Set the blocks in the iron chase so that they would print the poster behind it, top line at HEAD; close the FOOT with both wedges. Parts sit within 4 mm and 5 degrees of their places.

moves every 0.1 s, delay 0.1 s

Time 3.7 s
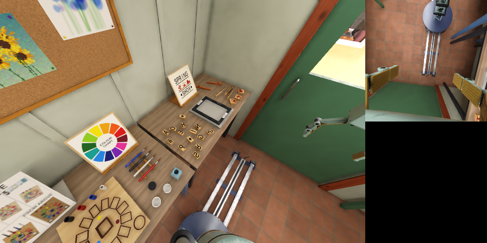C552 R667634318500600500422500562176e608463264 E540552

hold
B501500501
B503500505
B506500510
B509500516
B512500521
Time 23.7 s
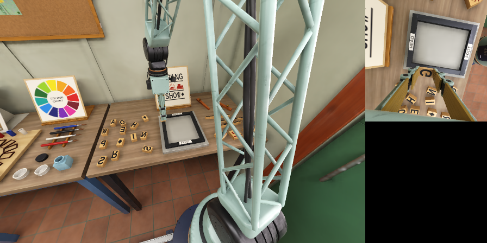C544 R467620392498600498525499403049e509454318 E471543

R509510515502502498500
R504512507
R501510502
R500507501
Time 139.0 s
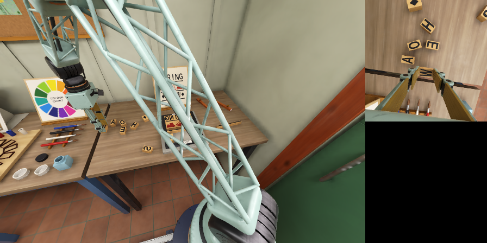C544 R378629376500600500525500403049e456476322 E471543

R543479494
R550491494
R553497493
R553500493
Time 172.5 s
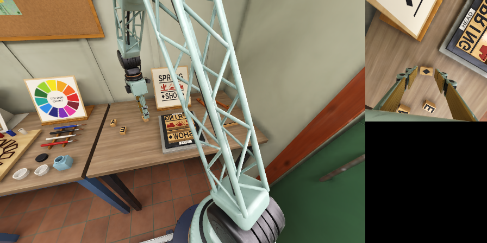C544 R430634410501600500557499418062e482471339 E471543

R500501500
hold
hold
R500503499
R500507498500499500500
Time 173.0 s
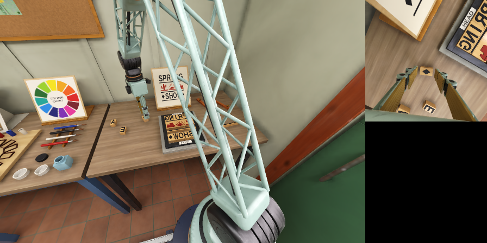C544 R430635410500600500557500418062e482471339 E471543

R500511499
R500511500
R500507500
hold
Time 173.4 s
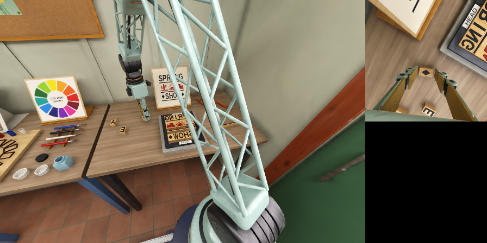C544 R430639409500600500558500418062e481473341 E471543

R500500500
hold
R500501500500500500479
R500500500
hold
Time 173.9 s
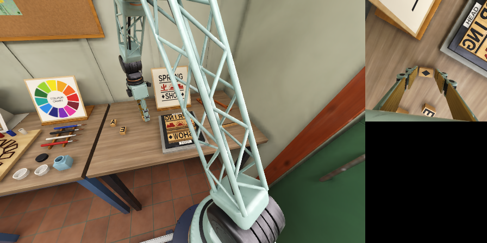C544 R430640409500600500557500418062e481473341 E471543

hold
hold
hold
hold
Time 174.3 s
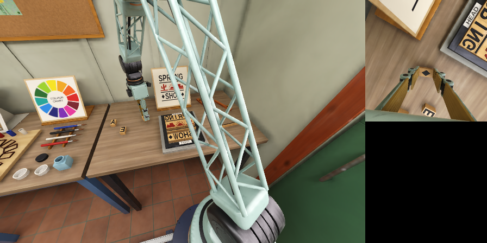C544 R430639409500600500557500418049e481473341 E471543

hold
R500490500
R501479499
R507468496500502500500
R515464494500503500500
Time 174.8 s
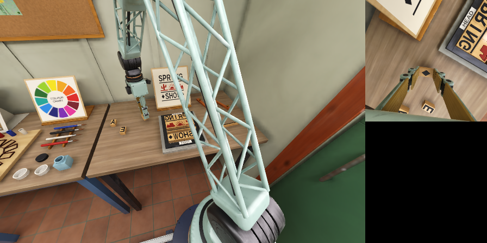C544 R431633409500600500557500418049e482471339 E471543

R527469488499504500500
R537481483499505500500
R542491480499505499500
R544496479499504498500
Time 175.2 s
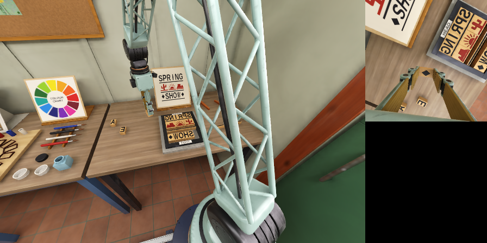C544 R444622403498600501551502414049e493462329 E471543

R544500479499504498500
R545500479499505498500
R545500479499505498500
R544500479498505498500
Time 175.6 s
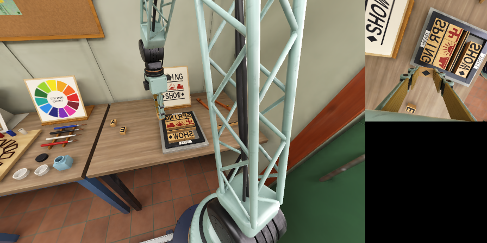C544 R463622395498600501545502411049e505456321 E471543

R544500479498505498500
R544500479499505498500
R544500479499504498500
R545500479499504498500
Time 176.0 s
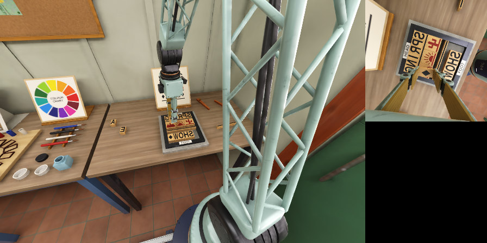C544 R483622386498600501538501408049e516451313 E471543

R544500480499505497500
R544500479499505497500
R543501479499505497500
R541501481499505498500
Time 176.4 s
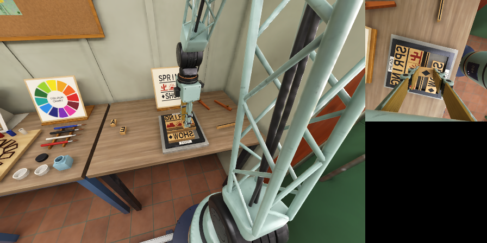C544 R505622376498600501531501405049e527447302 E471543

R533504484499505497500
R526506488499504497500
R515509493499503497500
R507511497499502498500
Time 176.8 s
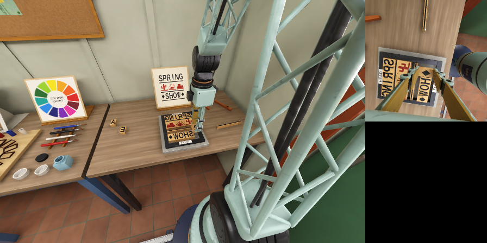C544 R516624371498600500524501403049e531446299 E471543

R502511499500501498500
R501507500
R500503500
hold
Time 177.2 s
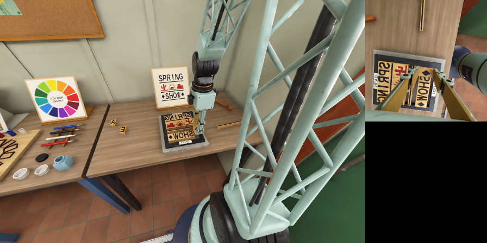C544 R517627370500600500524500403049e530447302 E471543

hold
R500500500
R500501500
R499504500
R499506499
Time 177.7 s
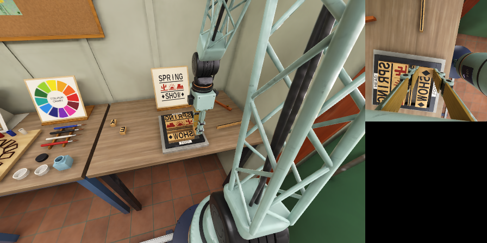C544 R517627370500600500524500403049e530447303 E471543

R499506500
R500505500
R499503500
R498501499
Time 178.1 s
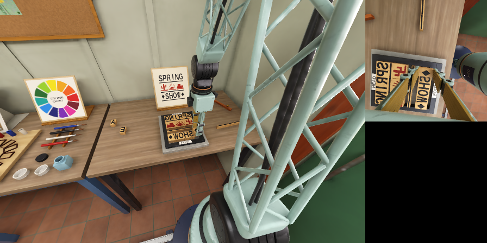C544 R516630370500600500524500403049e529448305 E471543

hold
hold
R500503500
R500506500
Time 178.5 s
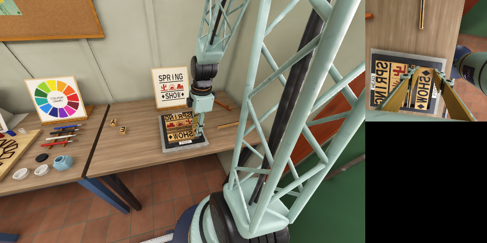C544 R516630370500600500524500403049e529448305 E471543

R500507500
R500507500
R500507500
R500505500
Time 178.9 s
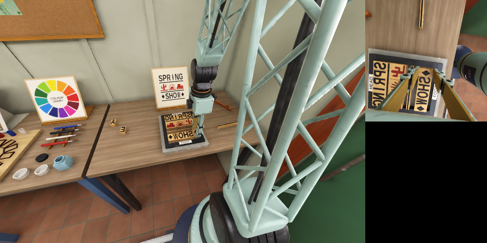C544 R516633370500600500524500403049e528449308 E471543

hold
hold
hold
R500500500500500500513
hold
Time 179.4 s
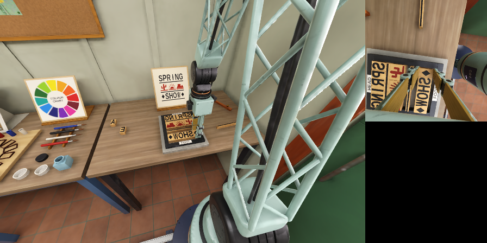C544 R516634370500600500524500403049e528449310 E471543

hold
hold
hold
hold
R500497500
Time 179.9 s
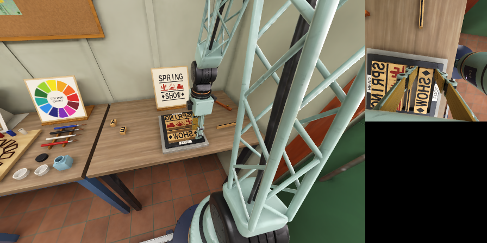C544 R516634370500600500524500403062e528449310 E471543

R500491500
R500486500
R500484500
R500487501
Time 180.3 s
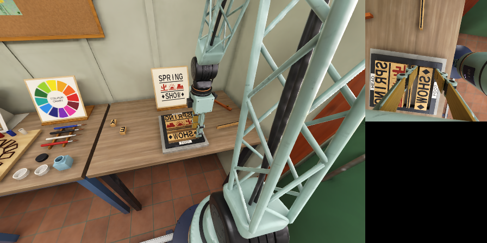C544 R516630370500600501524501403062e529448306 E471543

hold
R500500500
hold
hold
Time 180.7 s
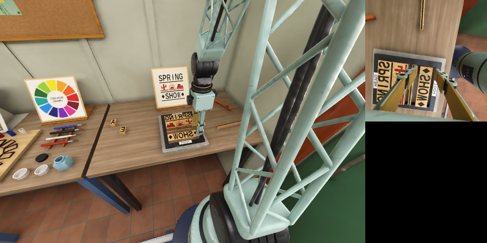C544 R516628370500600500524500403062e530447302 E471543

R511500505500500500462
R523500510
R536501515499499500500
R544502518
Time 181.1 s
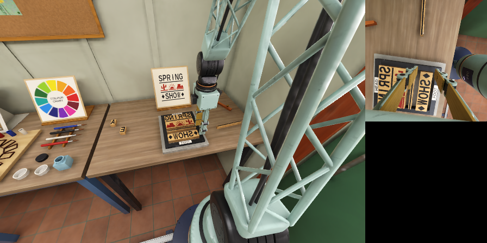C544 R523628373499600500524500403057e531447304 E471543

R549502520500499498500
R549501520501499498500
R549502520501499497500
R549503520
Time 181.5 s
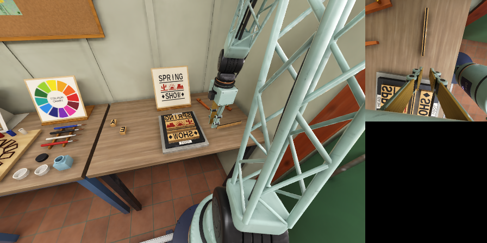C544 R543628382497600499526500403024e539449311 E471543

R549503520501499496500
R549503521501498497500
R546504519
R542505517500499496500
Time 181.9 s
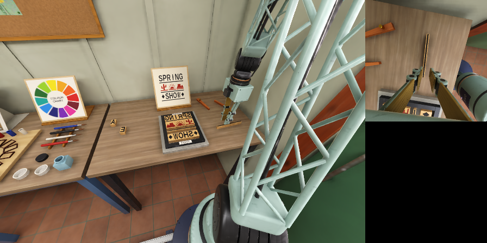C544 R564629391497600500528500404024e549452319 E471543

R534505514501499496500
R527506512501499497500
R518507507
R509509504
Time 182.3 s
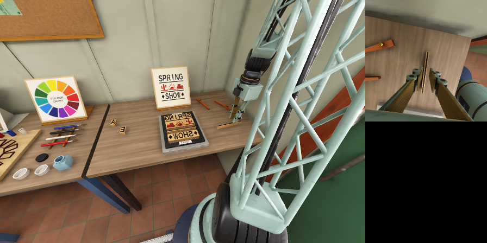C544 R578632397498600499529500404024e556455326 E471543

R503508502501499498500
R501507501
hold
R500501500500500499500
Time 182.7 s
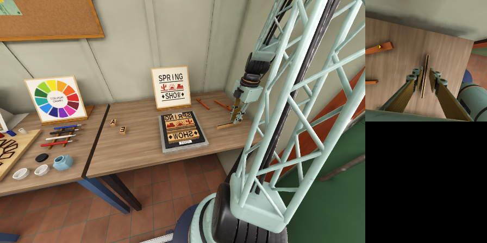C544 R580635398499600500530500405024e558457329 E471543

hold
hold
R500504500
R500508501
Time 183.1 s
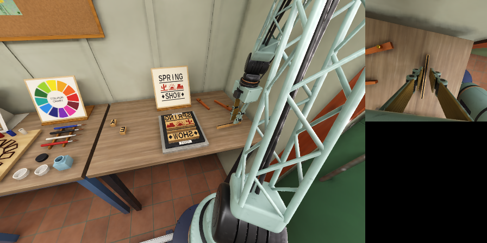C544 R580635398500600500530500405024e558457330 E471543

R501510501
R501510500
R500508500
R499505500
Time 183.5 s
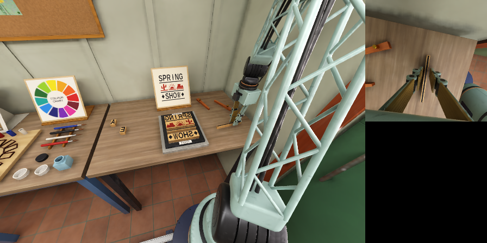C544 R580640398500600500530500405024e559459333 E471543

hold
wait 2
R500500500500500500476
hold
hold
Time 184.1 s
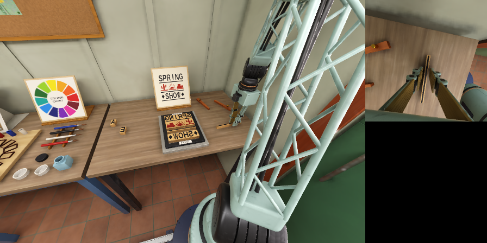C544 R580641398500600500530500405023e559459334 E471543

hold
hold
hold
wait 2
R501491500
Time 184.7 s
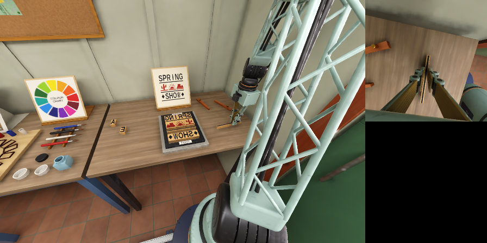C544 R580641398500600500530500405011e559459334 E471543

R499480500
R493468496
R486463493500501500500
R475469487
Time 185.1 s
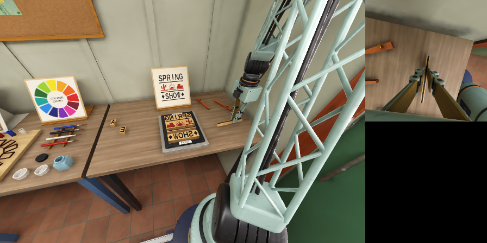C544 R578633397500600500530500405011e556456327 E471543

R464481482
R458492479499501501500
R457497478
R457500478
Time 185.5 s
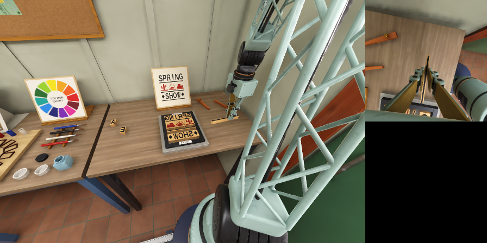C544 R565623390502600501528501404011e547450313 E471543

R457500477498501502500
R457500477
R457501478499501503500
R456501477
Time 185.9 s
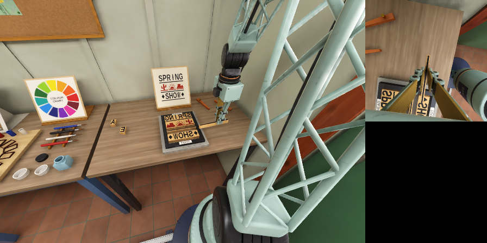C544 R546623380503600501527500404011e539447304 E471543

R456501477
R457500478499501503500
R457500478
R458500478
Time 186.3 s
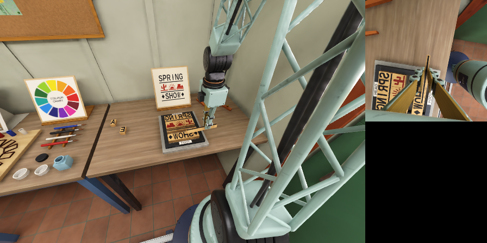C544 R527623370503600502525501403011e533446296 E471543

R460502479498501504500
R467504482
R475507486
R485510492
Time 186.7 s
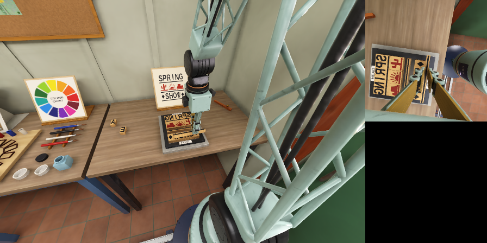C544 R511623361503600502524501403011e529445291 E471543

R493512497499501503500
R498510499499501502500
R499507500
hold
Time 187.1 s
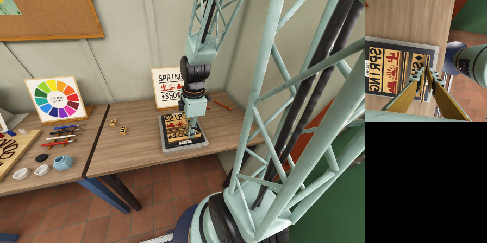C544 R507628359500600500523500403011e527446295 E471543

R500501500
hold
hold
R500505499
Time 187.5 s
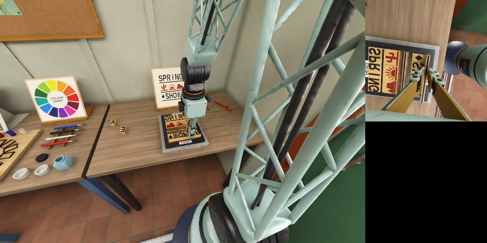C544 R507628359500600500523500403011e527446296 E471543

R500510501
R499508506
R498503511
R497500514
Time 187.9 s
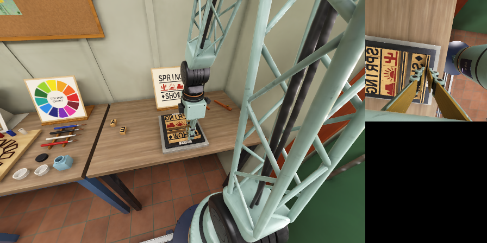C544 R506631360500600500523500403011e526447300 E471543

R497500515
R497500514
R497500513
R498500510
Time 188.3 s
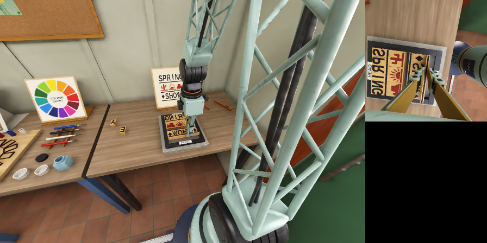C544 R505632366500600499523499403011e525448305 E471543

R499500506
hold
R500500500501500500500
R501499494502500499500
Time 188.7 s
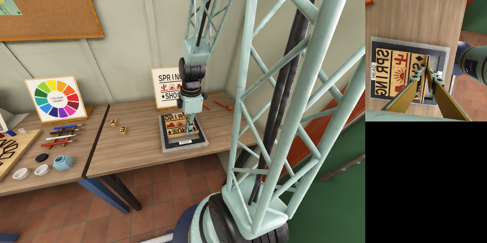C544 R504632369500600499523500403011e524449307 E471543

R501498488501500497500
R501499489
R500502495500500498500
hold
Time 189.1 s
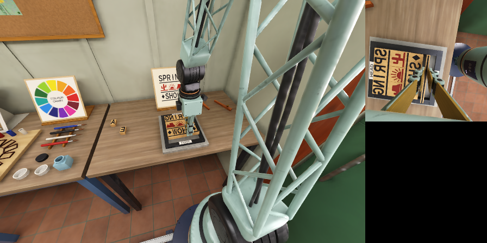C544 R505631365503600502523501403011e524448303 E471543

R498501499
R499500500499500501500
R500501500499500502500
R501503500499500503500
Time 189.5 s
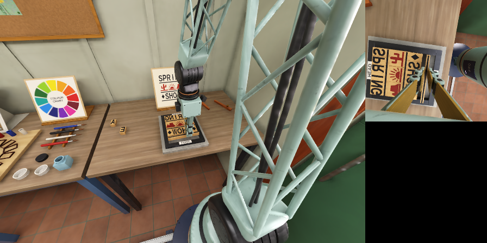C544 R505632365503600501523500403011e523448304 E471543

R501504500500501503500
R501506500500505501500
R500507499500508500500
R500507499500505500500
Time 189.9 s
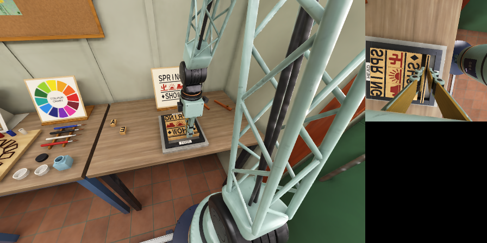C544 R505634365500600500520500402011e524448306 E471543

R500504499
R500502500
hold
hold
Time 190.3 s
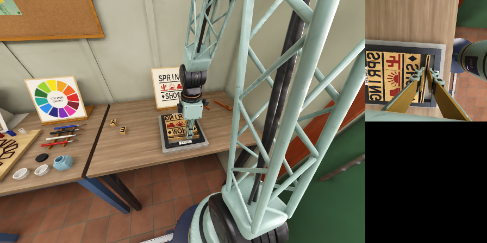C544 R505636364500600500516500401011e523449308 E471543

R500501500500500500510
R500501500500500500505
hold
hold
hold
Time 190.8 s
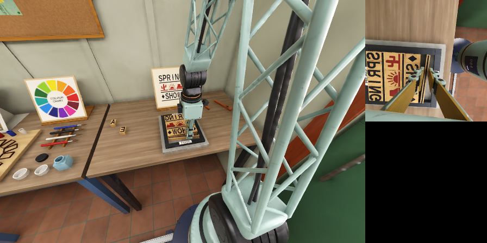C544 R505636364500600500516500401016e523449308 E471543

hold
R500496500
R500490500
R500485500
R500484500
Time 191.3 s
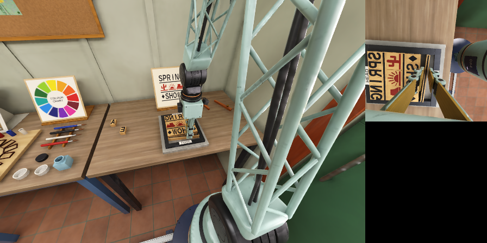C544 R505634364500600500516500401016e524448306 E471543

R500488500
R500495500
hold
hold
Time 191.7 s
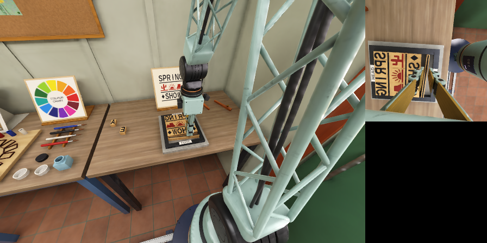C544 R505629364500600500516500401016e526447301 E471543

hold
R503497510500505500509
R506496522500510500500
R509497537500513500500
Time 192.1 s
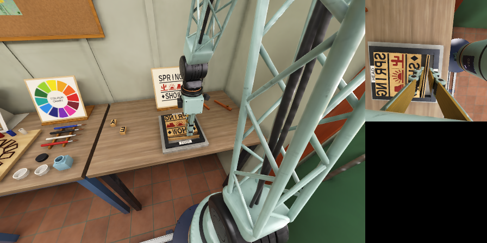C544 R505628366500600500513500401016e526447301 E471543

R512500547500514499500
R514501552500515499500
R514501552501515499500
R514500552501515499500
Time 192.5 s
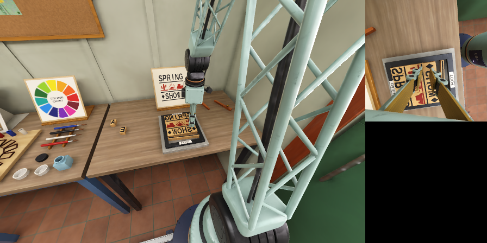C544 R510628385499600499492499400025e526450314 E471543

R514500553502515499500
R514501553502515499500
R514501552502515499500
R513501553502515498500
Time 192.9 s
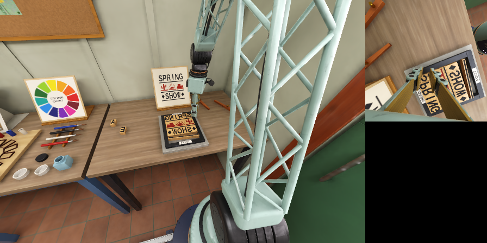C544 R516628411499600498466497406025e528458334 E471543

R513500552502515498500
R513500552503515499500
R514501552503515499500
R514501553502515499500
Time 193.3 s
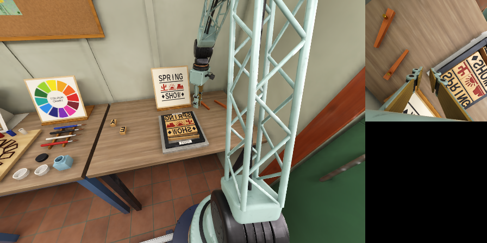C544 R521627431499600498448498415025e530464345 E471543

R513501552502515499500
R513501549503515499500
R511501544503515499500
R509504536502515499500
